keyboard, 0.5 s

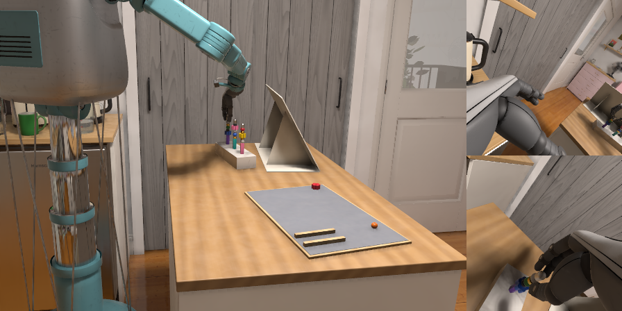R -13 308 1667, 1 100 -1, -22 1 97, 19, tips 15 30 124, 24 64 125, 6 63 125. L -676 164 1769, 85 37 -38, -36 -12 -93, 96, tips 15 12 123, 21 -106 124, 4 -106 125. Base. Camera 463, 0 27 96, 100 -2 0

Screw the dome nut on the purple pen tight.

R> w1 q14
